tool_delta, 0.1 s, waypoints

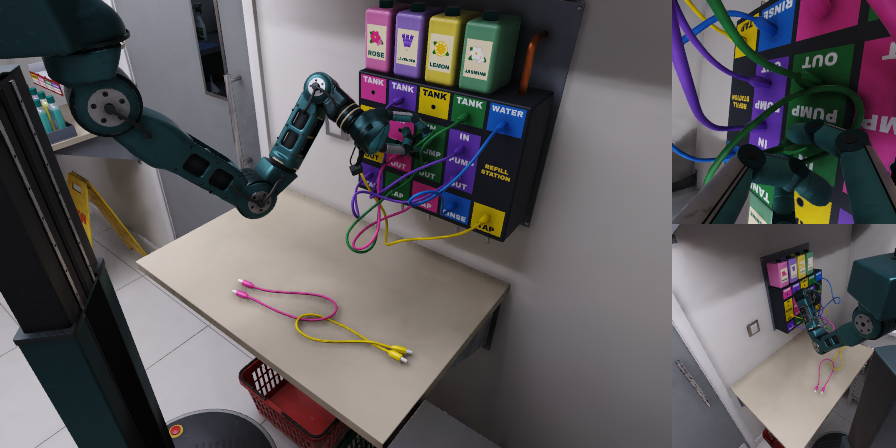R 174 430 921, 93 35 6, 8 -37 93, 23, tips 0 29 106, 11 7 148, -14 8 150. Base. Camera 1713, -1 56 83, 100 2 0

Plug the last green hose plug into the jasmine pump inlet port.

R502504503501501499485t500501499i479488485m522487485 B500500500
